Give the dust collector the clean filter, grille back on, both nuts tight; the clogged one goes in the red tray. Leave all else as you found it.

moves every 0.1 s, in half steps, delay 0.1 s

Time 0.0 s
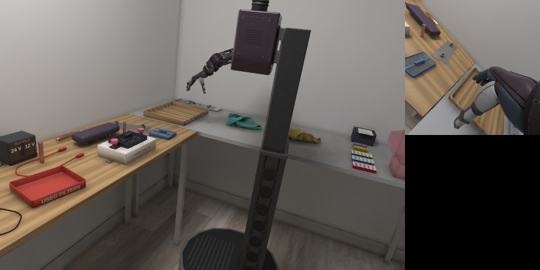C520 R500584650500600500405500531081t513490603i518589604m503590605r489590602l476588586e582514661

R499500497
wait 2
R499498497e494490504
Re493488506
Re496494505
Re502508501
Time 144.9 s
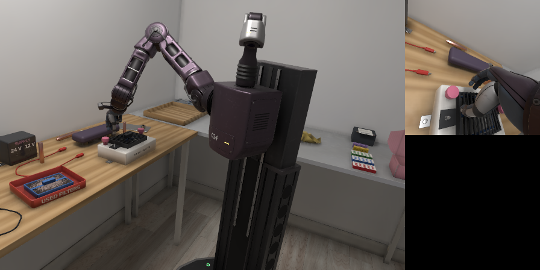C520 R415612532501600500433501574044t512511604i520567605m506567605r492534555l482533550e461514545

R476500479499404502500
R483504484500428500500e517504522
R489504489500454500500e506504511
hold
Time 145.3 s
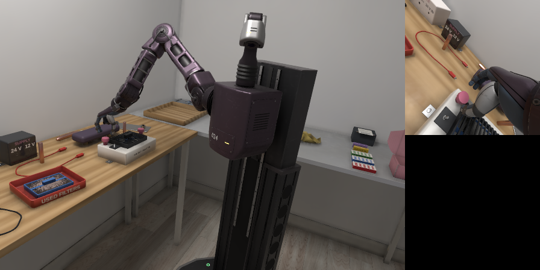C520 R410612528500600500402500521044t512511604i520567605m506567605r492534555l482533550e465515550

R499500497
R500500500500500500500
hold
hold
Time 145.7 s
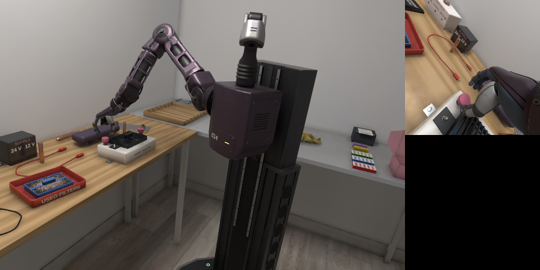C520 R410613528501600500401501516044t512511604i520567605m506567605r492534555l482533550e465515550

hold
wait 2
R502514505t501501500i500499500
R503530510499502502500m500499500
R501536507
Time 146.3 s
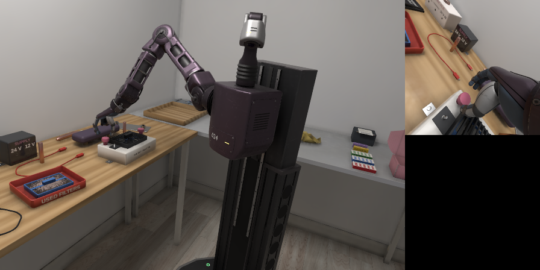C520 R410616529500600500401500517043t513511604i520567605m506567605r492534555l482533550e464518553

R501530503t500505500i500495500m500495500
R503520499
R503510497t500505500i500495500m500495500
Rt500504500i500494500m500495500
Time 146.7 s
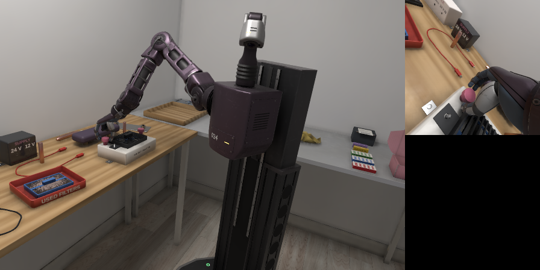C520 R410620530500600500401500517032t513516604i520561605m506562605r492534555l482533550e463523555

R501500498i500494500m500495500
Rt500503500i500494500m500495500
Rt500503500i500494500m500495500
Rt500499500i500499500m500495500
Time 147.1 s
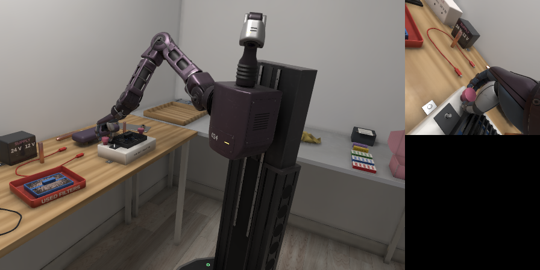C520 R410620530500600500401500517026t513518604i521556606m506556605r492534555l482533550e463523555

Rt500501500i499498499m500499500
Rt501508499i499495499m500498499r500500499l500500499
Rt501516497i499493498m499496498r500500497l500500498
Rt501520495i499491497m499493497
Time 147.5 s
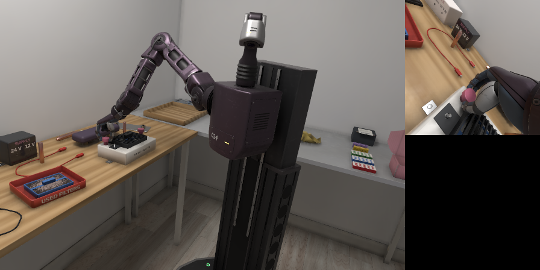C520 R410620530500600500401500517024t513518604i520555606m505555605r492534554l482533549e463523555

Rl500500498
Ri498489497m500491497r500500498l501500498
Rt502518495r500500498
R503498499r500500498l500500498
hold
Rr500500498l500500498
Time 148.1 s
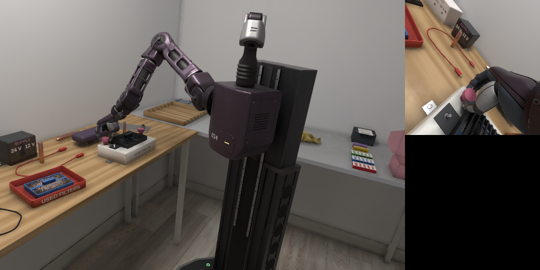C520 R410620530500600500401500517023t512519604i520555606m505555605r492533550l482533545e463523555

hold
hold
R506478496500496500500r500501498l500501499
R514458493500490500500
R533462483502474501500e538470507
